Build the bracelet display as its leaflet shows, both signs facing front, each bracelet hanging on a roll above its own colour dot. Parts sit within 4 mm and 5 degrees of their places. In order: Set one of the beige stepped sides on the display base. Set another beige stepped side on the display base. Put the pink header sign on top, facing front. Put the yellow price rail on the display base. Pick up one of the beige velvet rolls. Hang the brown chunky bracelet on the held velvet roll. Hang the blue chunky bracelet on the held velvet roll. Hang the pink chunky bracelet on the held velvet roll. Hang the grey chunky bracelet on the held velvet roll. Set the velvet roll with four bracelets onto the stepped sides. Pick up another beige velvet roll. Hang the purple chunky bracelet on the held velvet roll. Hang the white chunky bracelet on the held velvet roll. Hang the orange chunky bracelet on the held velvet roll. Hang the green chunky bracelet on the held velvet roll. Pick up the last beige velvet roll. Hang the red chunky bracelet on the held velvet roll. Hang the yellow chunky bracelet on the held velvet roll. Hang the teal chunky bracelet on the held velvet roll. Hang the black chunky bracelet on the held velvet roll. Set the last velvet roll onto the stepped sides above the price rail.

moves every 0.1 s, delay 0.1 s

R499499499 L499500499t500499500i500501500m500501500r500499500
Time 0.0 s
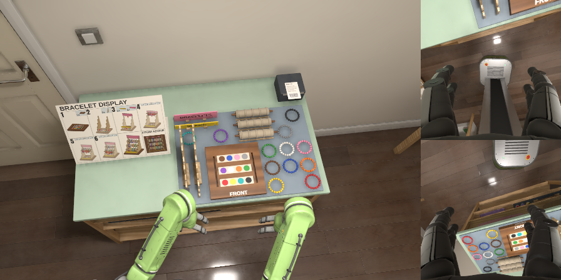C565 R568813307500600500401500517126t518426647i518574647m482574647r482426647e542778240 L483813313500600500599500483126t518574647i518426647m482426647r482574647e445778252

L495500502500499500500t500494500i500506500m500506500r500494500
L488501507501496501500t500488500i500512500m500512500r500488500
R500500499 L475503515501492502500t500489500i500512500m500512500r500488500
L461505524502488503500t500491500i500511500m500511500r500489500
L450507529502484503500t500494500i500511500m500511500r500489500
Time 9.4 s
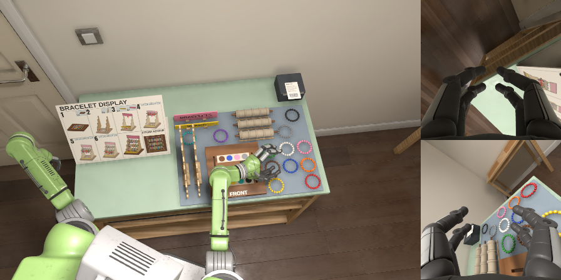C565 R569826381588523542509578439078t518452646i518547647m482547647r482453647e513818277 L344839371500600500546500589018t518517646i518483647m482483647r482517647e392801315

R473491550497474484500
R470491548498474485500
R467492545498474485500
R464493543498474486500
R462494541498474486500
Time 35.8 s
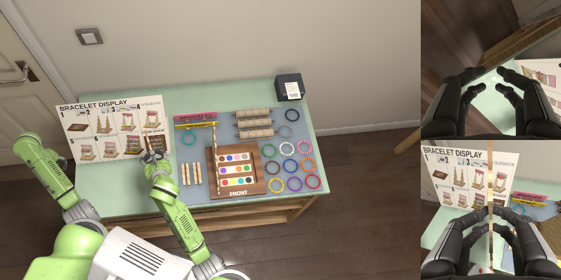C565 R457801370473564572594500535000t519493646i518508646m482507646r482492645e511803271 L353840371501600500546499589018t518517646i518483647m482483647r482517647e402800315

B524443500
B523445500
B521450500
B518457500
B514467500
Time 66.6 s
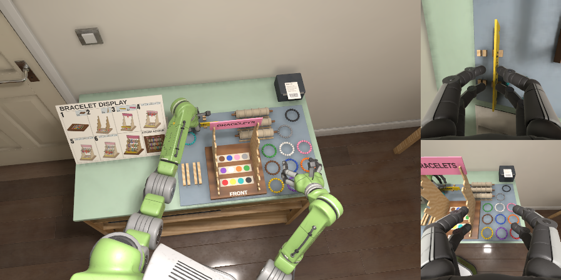C565 R583795359491564576599499513078t519453647i518547647m482547646r482453647e557808266 L489854435514594530510529405018t518517646i518483647m482483647r482517646e462803341

L503518499t500496500i500505500m500505500r500496500
L502512499t500496500m500505500r500496500
L501506499t500496500i500505500m500505500r500495500
Lt500496500i500505500m500505500r500495500
L499499499t500496500i500505500m500505500
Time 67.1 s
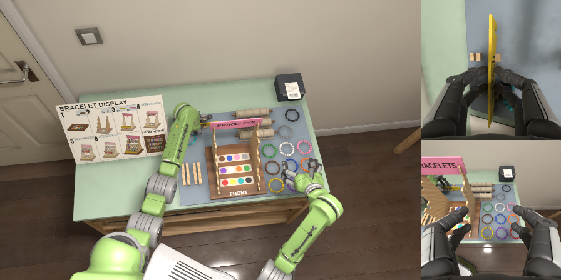C565 R583795359491564576599499513078t519453647i518547647m482547646r482453647e557808266 L490862435514594531510529405008t518512646i518489647m482488647r482512646e462804341

Lt500496500i500505500m500505500r500499500
Lt500496500i500501500m500505500r500501500
Lt500499500i500502499m500501499r500498499
Lt500497498i500507496m500506497r500492497
Lt500493497i500513494m500510495r500487495
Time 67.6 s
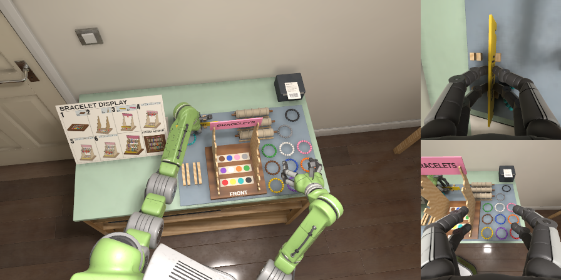C565 R583795359491564576599499513078t519453647i518547647m482547646r482453647e557808266 L490862435514594531510529405002t518509647i518491647m482493647r482512647e462804341

Lt500491496i500515494m500513494r500485494
L499500499i500513494r500486494
hold
Lm500511495
hold
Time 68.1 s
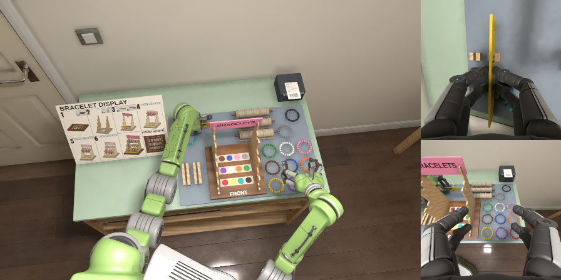C565 R583795359491564576599499513078t519453647i518547647m482547646r482453647e557808266 L490862435514594531510529405000t518508646i518493646m482494646r482510646e462804341

hold
L499494499
L499488499
L500484499
L500484499
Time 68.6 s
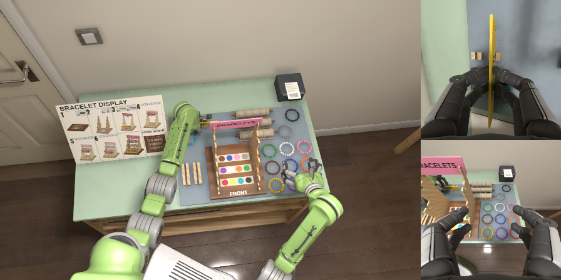C565 R583795359491564576599499513078t519453647i518547647m482547646r482453647e557808266 L490859435514594530510529405000t518508646i518493646m482494646r482510646e462804341

L500489499
hold
hold
hold
R499497499 L500497499
R499491499e501492501 L500491499e501490502
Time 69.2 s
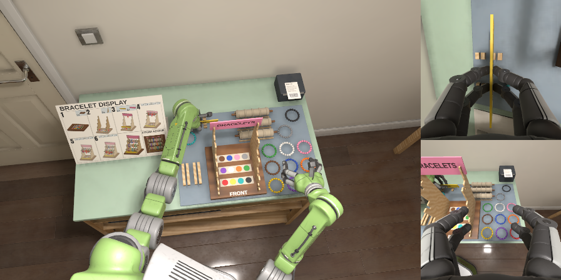C565 R583795359491564576599499513078t519453647i518547647m482547646r482453647e557808266 L490856435514594531510529405000t518508646i518493646m482494646r482510646e462803341

R500486499e500486501 L500485499e501484502
R500486498e500486500 L499485499e500484501
R500492498 L499492498e500491501
hold
Lt500491495i500511495
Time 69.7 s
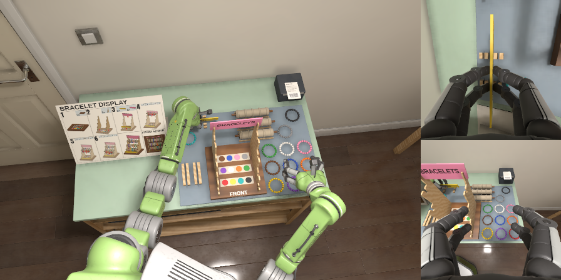C565 R583789359491564576599499513078t519453647i518547647m482547646r482453647e556803266 L490850435514594531510529405000t518508646i518493646m482494646r482510646e462798341

hold
R499499499
hold
L501492498
L504482497
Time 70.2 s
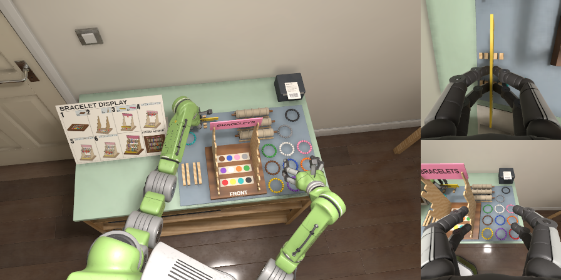C565 R583790359491564576599499513078t519453647i518547647m482547646r482453647e556803266 L490850435514594531510529405000t518508646i518493646m482494646r482510646e462798341

L509468496
L513455495
L515447493501500499500
L516444492
L516444490
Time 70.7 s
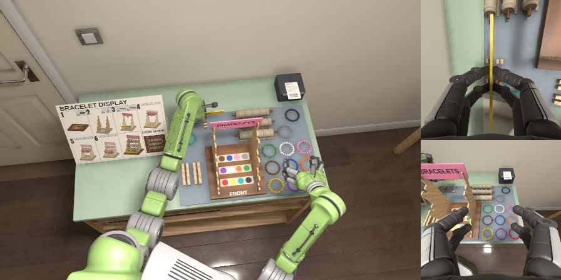C565 R583790359491564576599499513078t519453647i518547647m482547646r482453647e556803266 L497827433515594532511531405000t518508646i518493646m482494646r482510646e466790341

L517444489500500500500
L518446486
L520447483500500499500
L521450479e513477497
L522453475501500499500
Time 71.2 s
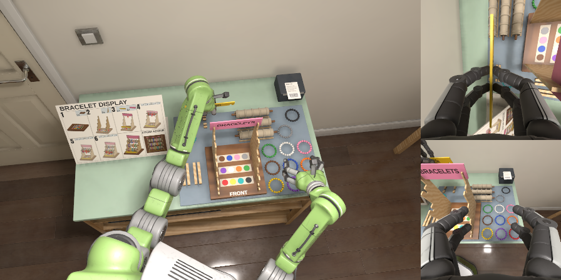C565 R583790359491564576599499513078t519453647i518547647m482547646r482453647e556803266 L507799425516593533511531406000t518508646i518493646m482494646r482510646e472777341

L523460469
L524467463500500499500
L525477457
L525488453500501499500
L524500450
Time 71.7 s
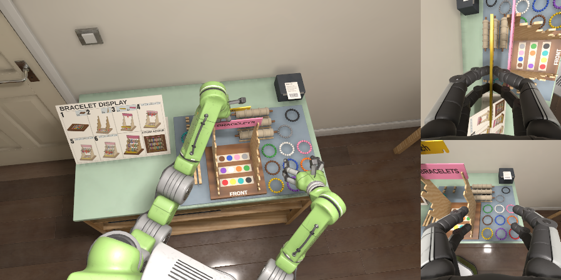C565 R584790359491564576599499513078t519453647i518547647m482547646r482453647e556803266 L520783405517592535511533406000t518508646i518493646m482494646r482510646e479772330

L522510450499500499500
L519520451498500498500
L517527452e496519466
L515533455497500499500
L513538457496500500500i500510496
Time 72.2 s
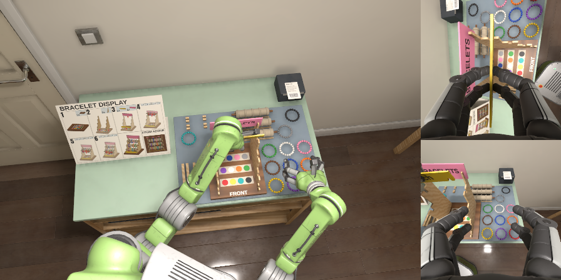C565 R584789359491564576599499513078t519453647i518547647m482547646r482453647e556803266 L530792382519592534512532406000t518508646i518493646m482494646r482510646e479780316

L511543461495500500500
L509545465495500500500
L507548469494501499500
L504550473492501500500
L502552479490500501500
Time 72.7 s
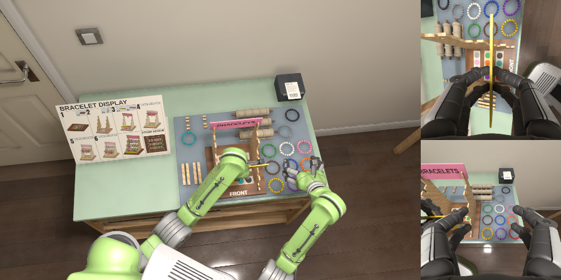C565 R584790359491564576599499513078t519453647i518547647m482547646r482453647e556803266 L536818362520595524511522403000t518508646i518493646m482494646r482510646e474796300

L500553484489500501500e494520497
Re501501502 L499549490488500501500e497518502
L498543495488500501500
L498530499491500501500
L497519500494500501500
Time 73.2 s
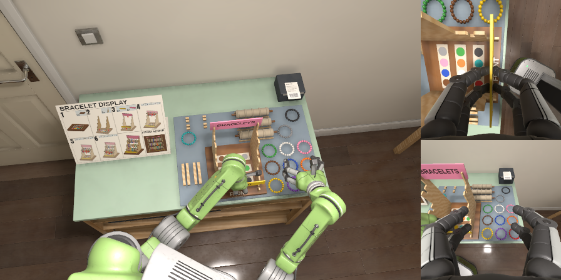C565 R584790359491564576599499513078t519453647i518547647m482547646r482453647e557803266 L536842357517598506511504401000t518508646i518493646m482494646r482510646e473803300

L498508499497500500500
hold
L499499499
hold
hold
L499499500
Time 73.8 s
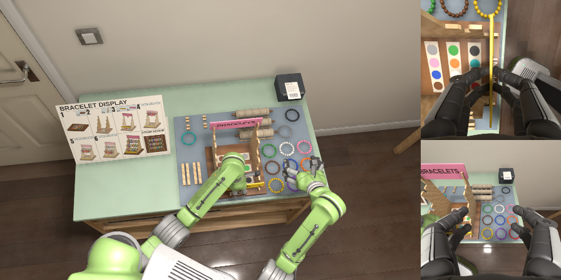C565 R584790359491564576599499513078t519453647i518547647m482547646r482453647e557803266 L535845357517599502511500401000t518508646i518493646m482494646r482510646e473803302

hold
L499499500
L499499500
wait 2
L499500500501500500500t500487493i500516492m500516491r500480490
L499501500505500501500t500480489i500526486m500526484r500471483
L500503499507501501500t500479488i500528484m500528483r500469481
L499504498505501500500t500479488m500528483
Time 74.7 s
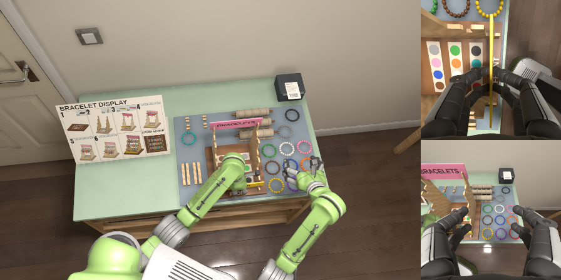C565 R584790359491564576599499513078t519453647i518547647m482547646r482453647e557803266 L535845357516598506511504401000t518508645i518494646m482495646r482509646e472805300

L499505499503501500500
L499505500502500500500
L499506499502500500500
L499505499
L499505499
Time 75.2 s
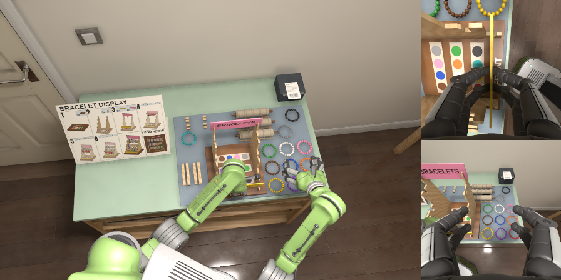C565 R584790359491564576599499513078t519453647i518547647m482547646r482453647e557803266 L535849357516598511510510401000t518507645i518494646m482495646r482508646e471808299

L499505500
L499505499
L499505499
L499505499
L499505500
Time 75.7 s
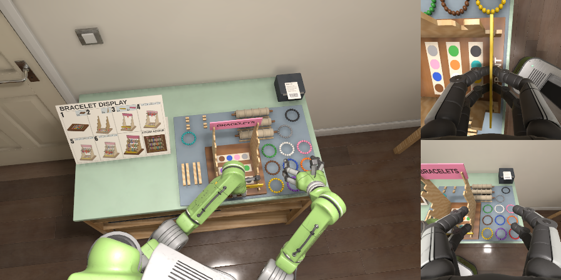C565 R584790359491564576599499513078t519453647i518547647m482547646r482453647e557803266 L535851357516598511510510401000t518507645i518494646m482495646r482508646e471809298

L499505500
L499505499
L499507499
L499506500
L499505500
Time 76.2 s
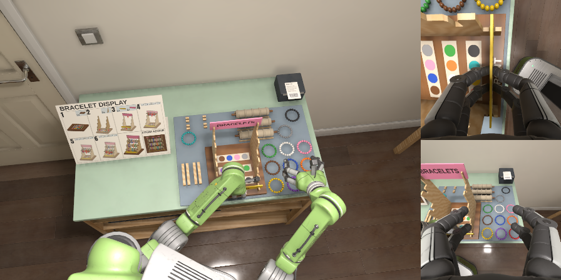C565 R584790359491564576599499513078t519453647i518547647m482547646r482453647e557803266 L535855357516598511510510401000t518507645i518494646m482495646r482508646e471810298

hold
hold
hold
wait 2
Lt500487493i500517492m500518491r500481490
L499499500t500498499i500503499m500503499r500496499
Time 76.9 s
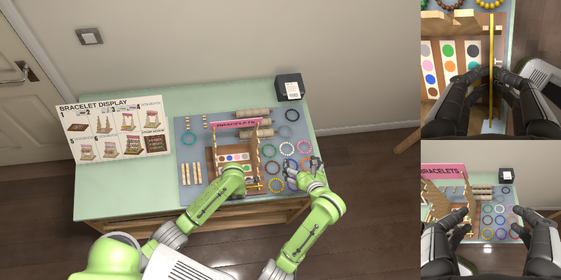C565 R584790359491564576599499513078t519453647i518547647m482547646r482453647e557803266 L535856357516598511510510401000t518507645i518494646m482495646r482508646e471810298

Lt500501500i500499500m500499500r500501500
L499499499t500501500i500499500m500499500r500501500
Lt500501500i500498500m500498500r500501500
Lt500502499i500498499m500498499r500502499
Lt500507500i500492500m500491500r500506500
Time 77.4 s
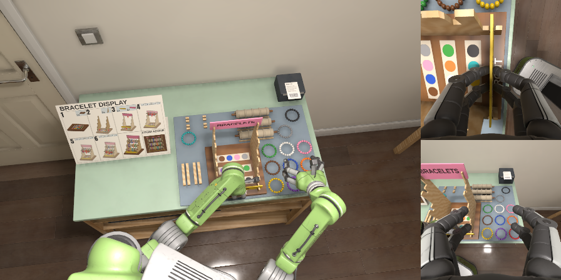C565 R584790359491564576599499513078t519453647i518547647m482547646r482453647e557803266 L535856357516598511510510401003t518510646i518491646m482492646r482511647e471810298

Lr500506500
Lt500504501
Lr500502500
hold
Lt500501500
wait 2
L498492499
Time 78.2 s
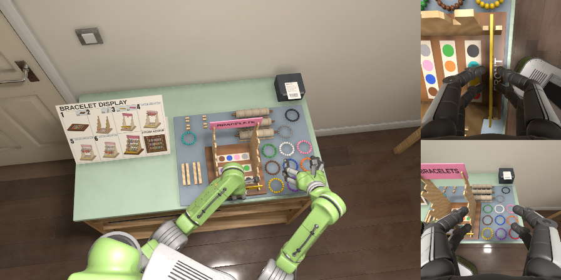C565 R584790359491564576599499513078t519453647i518547647m482547646r482453647e557803266 L535856357516598511510510401018t518517646i518483647m482483646r482517646e471810298

L497484499
L495477499
L495476497t500503500i500496500m500496500r500503500
L498481493500501501500t500509500i500491500m500491500r500509500
L503488487500503501500t500513500i500486500m500486500r500514500
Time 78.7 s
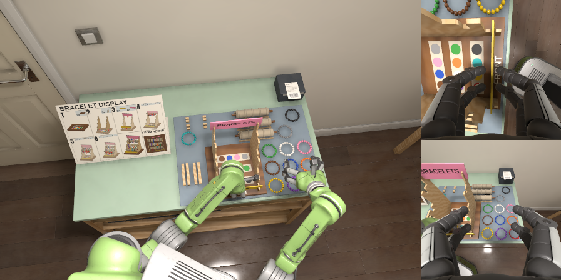C565 R584790359491564576599499513078t519453647i518547647m482547646r482453647e557803266 L534846356516598511510510401021t518519646i518482647m482482646r482518646e471806298

L510493475501507501500r500511500
L516496463501511501500
L518501461500511500500
L518504467499509499500
L513505477499506499500
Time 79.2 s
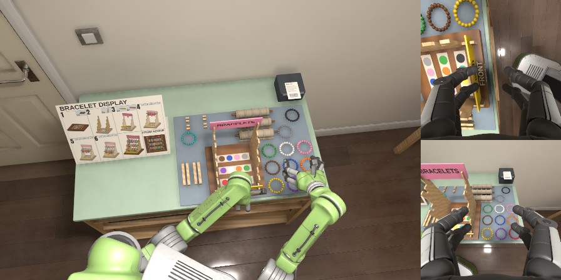C565 R584790359491564576599499513078t519453647i518547647m482547646r482453647e557803266 L540844343516598511497511401046t518531646i518469647m482469646r482530646e471806292

L507504485
L502501493499501500500
hold
L499499499
hold
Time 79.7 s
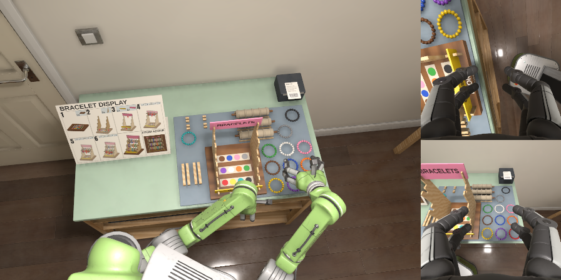C565 R584790359491564576599499513078t519453647i518547647m482547646r482453647e557803266 L544846336517598508491510401046t518531646i518469647m482469646r482531646e471807290

hold
B501497501
B503493503
B505487505
B507481507
B509475509
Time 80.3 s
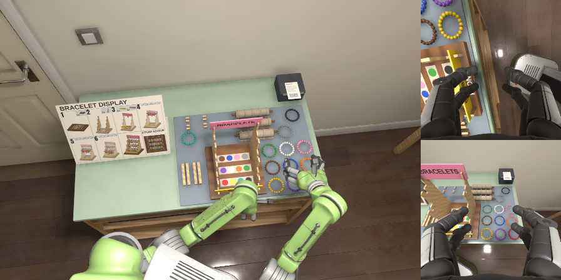C565 R585789360491564576599498514078t519453647i518547647m482547646r482453647e559803267 L546846336518598508492510401046t518531646i518469647m482469646r482531646e474807291

L502500499500500500500 B511470512
B512465514
B514461515
B516457516
B518453518
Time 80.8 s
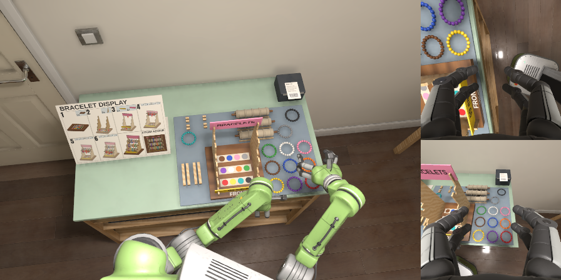C565 R599789365487564576598499519078t519453647i518547647m482547646r482453647e580803272 L561846340517598509497510401046t518531646i518469647m482469646r482531646e494807291

B519448520
B521445521
B522443522
B523440523
B523437524
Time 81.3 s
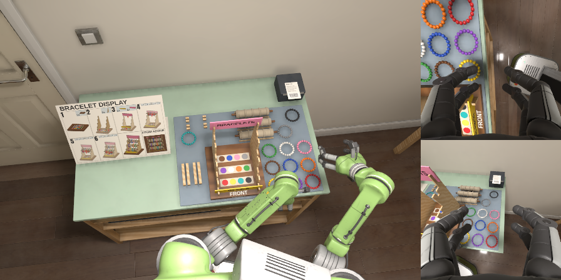C565 R620790376481564574597499526078t519453647i518547647m482547646r482453647e609803281 L584846347516598510505510401046t518531646i518469647m482469646r482531646e521807293

B524436524
B525435524
B525434525
B525434526
B525435526
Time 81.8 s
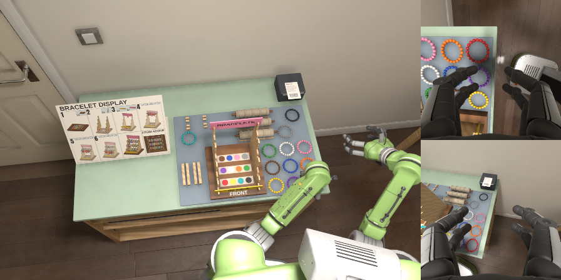C565 R644790390474564572594499535078t519453647i518547647m482547646r482453647e642803295 L611846358515598512514510401046t518531646i518469647m482469646r482531646e553807298

B525435525
B524436524
B524438524
B523441523
B522442522
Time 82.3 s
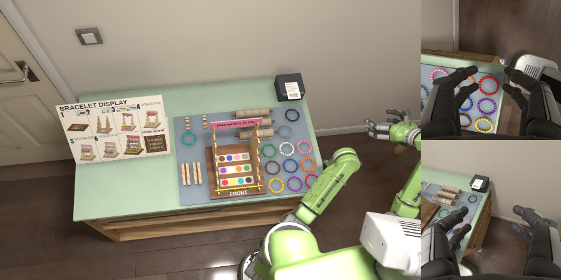C565 R664790404468564570590499543078t519453647i518547647m482547646r482453647e667803307 L634846370514598513522510403046t518531646i518469647m482469646r482531646e578807304

B520445520
B519449519
B518453518
B516457517
B514461515
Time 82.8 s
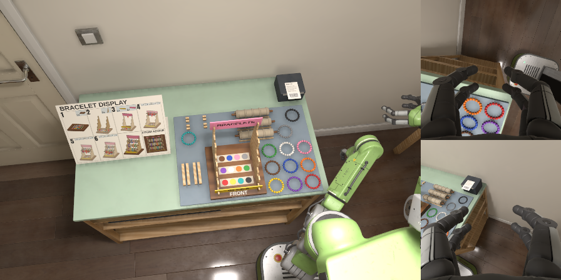C565 R682790419463564567587499549078t519453647i518547647m482547646r482453647e691803323 L654846382513598514529510405046t518531646i518469647m482469646r482531646e603807313

B512466513
B511471511
B509476509
B507481507
B504487505
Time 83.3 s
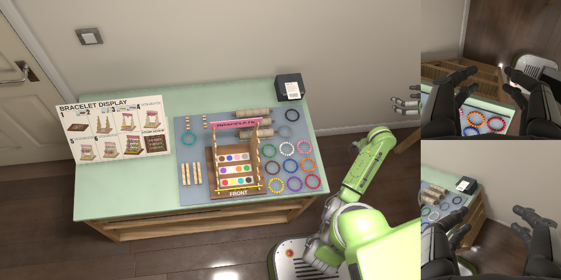C565 R692790429459564565584499554078t519453647i518547647m482547646r482453647e707803334 L667846391512598515534510406046t518531646i518469647m482469646r482531646e620807320

B503493503
hold
hold
hold
hold
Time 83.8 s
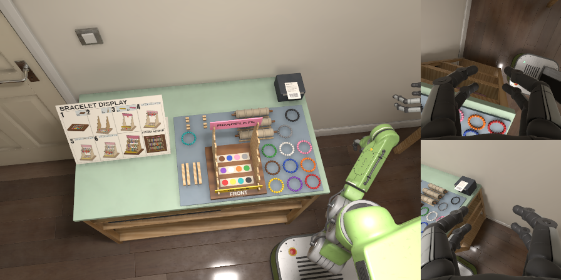C565 R693790431459564565584499554078t519453647i518547647m482547646r482453647e709803335 L668846393512598515534510407046t518531646i518469647m482469646r482531646e621807320

hold
hold
hold
hold
hold
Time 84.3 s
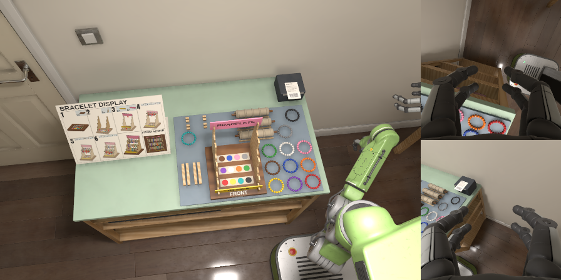C565 R694790431459564565584499554078t519453647i518547647m482547646r482453647e709803335 L668846393512598515534510407046t518531646i518469647m482469646r482531646e621807321

L494500501501505501500
L488500503503512502500
L479501505505521503500
L473501508506528504500
L469501509507531505500
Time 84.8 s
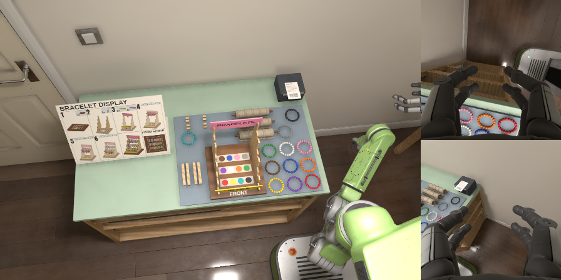C565 R693790431459564565584499554078t519453647i518547647m482547646r482453647e709803335 L663846394512598517518514403046t518531646i518469647m482469646r482531646e619808320

L468501509508533506500
L468501509508533508500
L468502509507533509500
L468501509507533509500
L469501509507533509500
